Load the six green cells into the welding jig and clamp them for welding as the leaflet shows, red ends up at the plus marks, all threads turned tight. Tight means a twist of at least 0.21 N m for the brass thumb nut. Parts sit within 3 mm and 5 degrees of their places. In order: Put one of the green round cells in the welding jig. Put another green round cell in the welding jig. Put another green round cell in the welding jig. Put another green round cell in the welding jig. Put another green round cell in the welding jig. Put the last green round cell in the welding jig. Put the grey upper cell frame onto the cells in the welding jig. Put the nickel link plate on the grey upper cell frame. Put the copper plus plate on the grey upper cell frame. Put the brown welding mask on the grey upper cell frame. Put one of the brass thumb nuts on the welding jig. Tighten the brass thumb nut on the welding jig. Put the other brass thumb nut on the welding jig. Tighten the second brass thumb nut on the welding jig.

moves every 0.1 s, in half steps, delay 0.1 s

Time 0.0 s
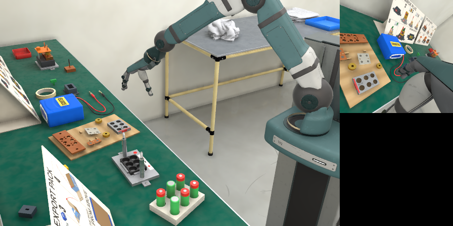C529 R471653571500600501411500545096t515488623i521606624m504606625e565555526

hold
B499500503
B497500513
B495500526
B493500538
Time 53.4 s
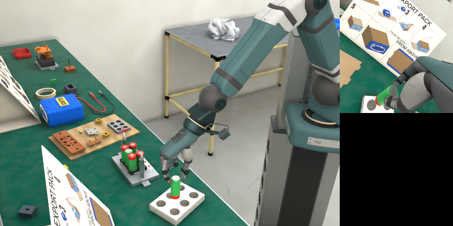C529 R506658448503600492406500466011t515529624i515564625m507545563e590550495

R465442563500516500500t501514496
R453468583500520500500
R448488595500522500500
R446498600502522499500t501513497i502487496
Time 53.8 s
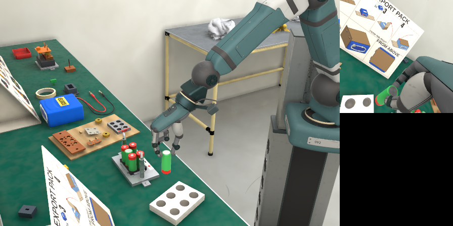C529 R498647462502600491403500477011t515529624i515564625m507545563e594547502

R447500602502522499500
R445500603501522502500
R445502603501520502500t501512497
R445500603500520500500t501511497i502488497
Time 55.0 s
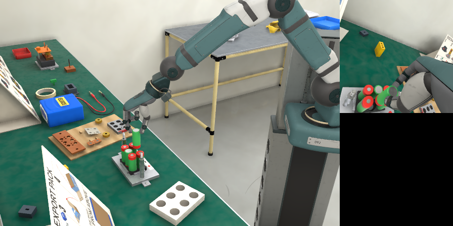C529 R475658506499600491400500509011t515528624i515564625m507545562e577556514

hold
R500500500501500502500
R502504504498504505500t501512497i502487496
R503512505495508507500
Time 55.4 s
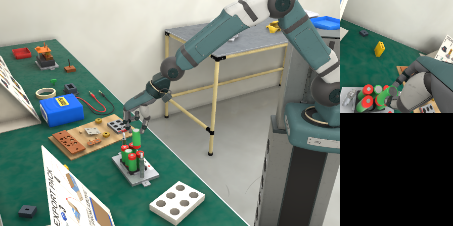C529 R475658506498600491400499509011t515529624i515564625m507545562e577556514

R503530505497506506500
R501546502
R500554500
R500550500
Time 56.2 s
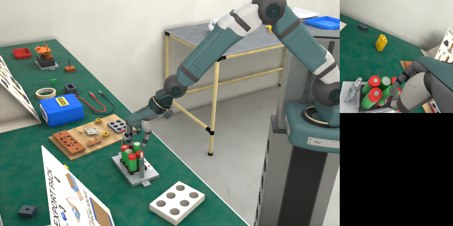C529 R475672507495599489401496513011t515528624i515564625m507545562e571561514

hold
R500506500498502501500
R500512500496504502500
R501516502
R501516502
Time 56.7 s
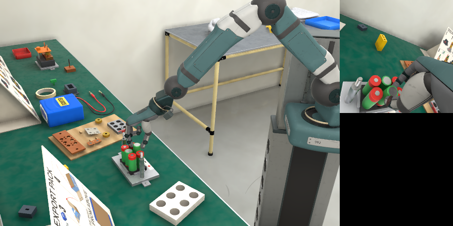C529 R475673506494599488401495514011t515528624i515564625m507545562e571561514

R500510500
hold
hold
hold
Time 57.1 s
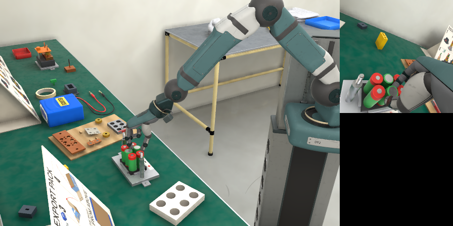C529 R475675507494599488401495514011t515528624i515564625m507545562e569562514

Rt500506499i501494499
Rt501500500i500499500
Rt500498500i500502500
Rt500496500i500504500
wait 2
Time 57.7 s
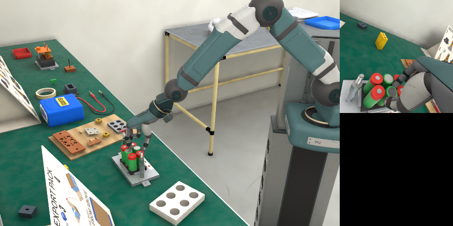C529 R475675507494599488401495514015t515526624i515566626m507545562e569562514

Ri500502500m500500501
Rm500499502
R496482497502498499500t500499500i500502500
R488450495504494500500m500500501
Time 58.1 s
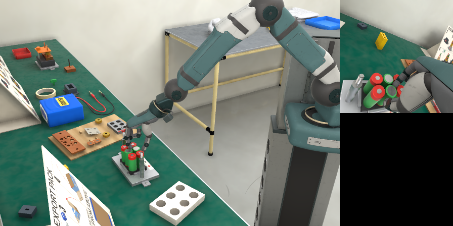C529 R475675507494599488401495514018t515524624i515569626m507545563e569562514

R474442489507488501500t500496500i500504500m500500504
R453464479513480500500m500500506
R437488474518474500500t500493500i500507500m500500506
R432498473521472501500m500500506
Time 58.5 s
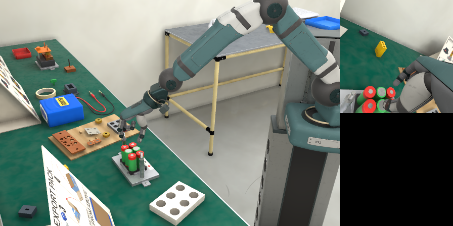C529 R469665504494600493400495505022t515521624i515573626m507544567e571561513

R433498472520470503500t500493500i500507500
R435498471520472503500
R435500471519472501500t500493500i500506500m500500501
R433502472519472501500
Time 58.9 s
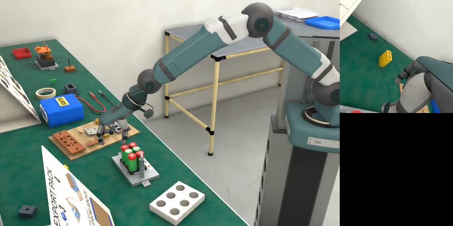C529 R454665499494600507402495483033t515514624i515580626m507544573e562571510

R433504472520472503500t500493500i500507500
R435510471520472503500t501495500
R445526477515476503500t501495500i500504500
R465546484511486503500
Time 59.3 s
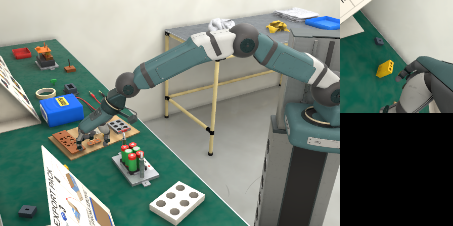C529 R440666493490597520408499461043t515507624i515587626m507544574e553585507

R483552493505492502500
R494542497
R499526498
hold
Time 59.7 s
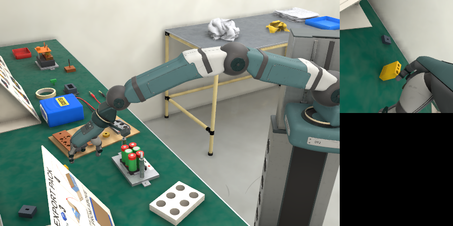C529 R434676492488596525411501454047t515504624i515588626m507544574e548597505

hold
R500500500
hold
B498500501
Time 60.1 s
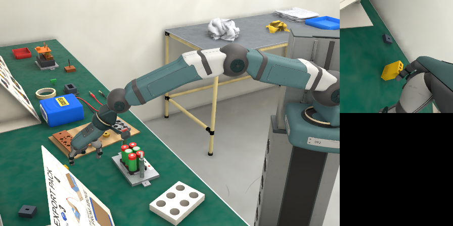C529 R434677492488596525411500455047t515504624i515588626m507544574e548597505

B492500502
B483500504
B473500506
B464500509
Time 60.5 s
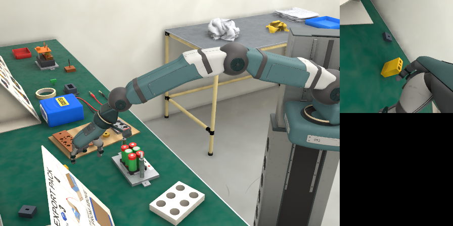C529 R435677495488596525411500454047t515504624i515588626m507544574e549597508

B456499511
B450499513
B444499512
B439499513
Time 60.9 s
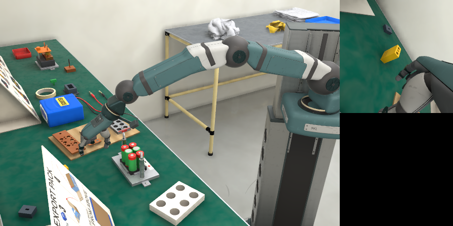C529 R439677509487596524413500451047t515504624i515588626m507544574e552597524

B435499514
B432499514
B431499514
B431499515
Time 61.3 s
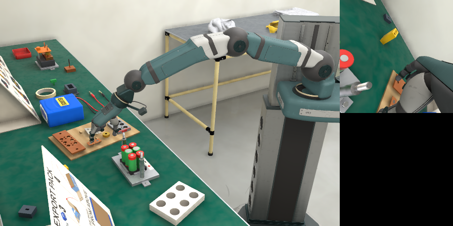C529 R444677529486596524415500447047t515504624i515588626m507544574e556597548

B433499515
B435499514
B439499513
B443499512
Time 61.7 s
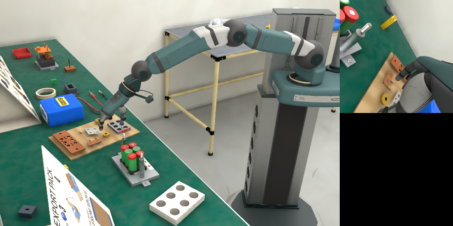C529 R448677549485596523417500444047t515504624i515588626m507544574e559597574

B449499510
B457500508
B465500506
B473500506
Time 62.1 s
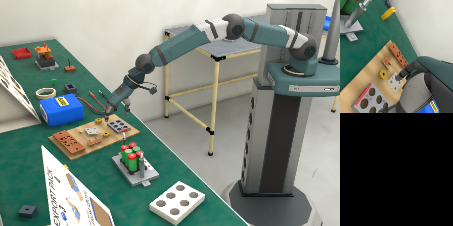C529 R450677565484596522419500441047t515504624i515588626m507544574e560597594

B482500505
B492500502
hold
hold
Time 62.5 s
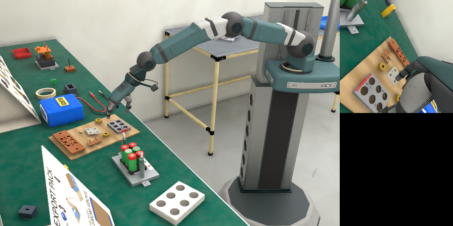C529 R451677569484596522420500440047t515504624i515588626m507544574e561597602

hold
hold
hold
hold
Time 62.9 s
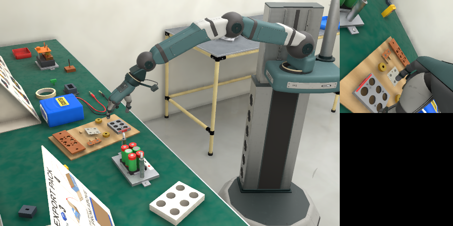C529 R451677569484596522420500440047t515504624i515588626m507544574e561597601

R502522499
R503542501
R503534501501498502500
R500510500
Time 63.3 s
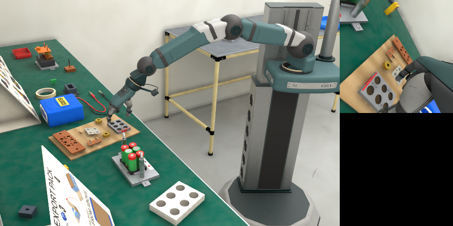C529 R451683569484596522420500440047t515504624i515588626m507544574e560599601

hold
hold
R500458500
R500420500
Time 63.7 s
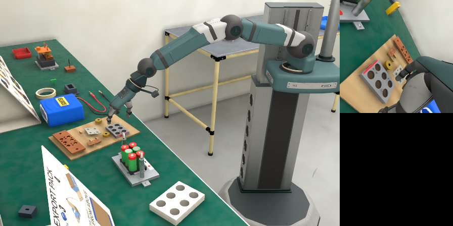C529 R451683569483596523420500440047t515504624i515588626m507544574e560600601

R503436501
R502478499
hold
hold
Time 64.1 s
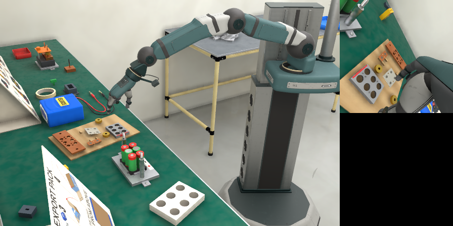C529 R451672569483596522420500440047t515504624i515588626m507544574e562594602

Ri500501500
Rt500498500i500503500
Rt499493501i500508500
Rt499488500i500513499
